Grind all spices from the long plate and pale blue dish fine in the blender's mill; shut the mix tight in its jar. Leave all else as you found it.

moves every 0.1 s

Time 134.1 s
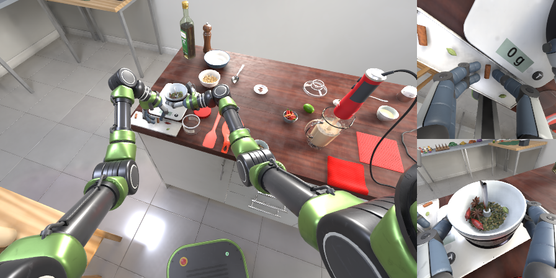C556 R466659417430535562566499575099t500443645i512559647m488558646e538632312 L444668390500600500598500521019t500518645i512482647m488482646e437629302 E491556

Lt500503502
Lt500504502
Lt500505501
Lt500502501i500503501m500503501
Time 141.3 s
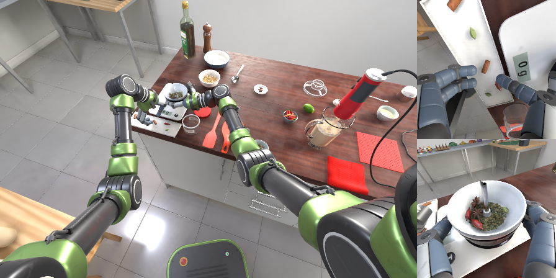C556 R466659417430535562566500575099t500443645i512559647m488558646e538632312 L442665388500600500572500569029t500524630i512477631m488478630e438636293 E491556

hold
hold
hold
hold
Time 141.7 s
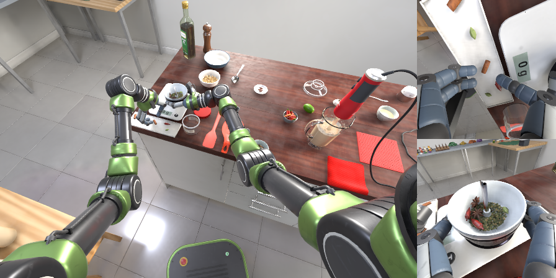C556 R466659417430535562566499575099t500443645i512559647m488558646e538632312 L442665388500600500572500569029t500524630i512477631m488478630e438636293 E491556

hold
hold
hold
hold
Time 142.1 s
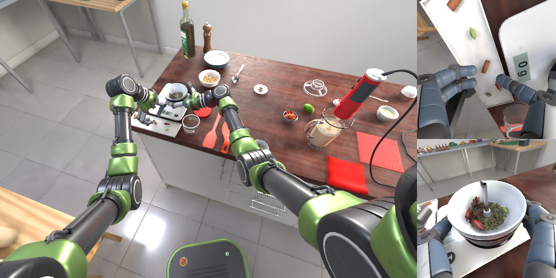C556 R466659417430535562566500575099t500443645i512559647m488558646e538632312 L442665388500600500572500569029t500524630i512477631m488478630e438636293 E491556

hold
hold
hold
hold
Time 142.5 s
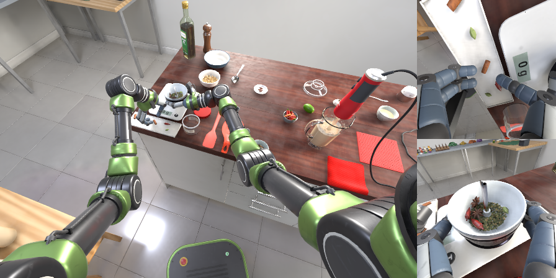C556 R466659417430535562566499575099t500443645i512559647m488558646e538632312 L442665388500600500572500569029t500524630i512477631m488478630e438636293 E491556

hold
hold
hold
hold
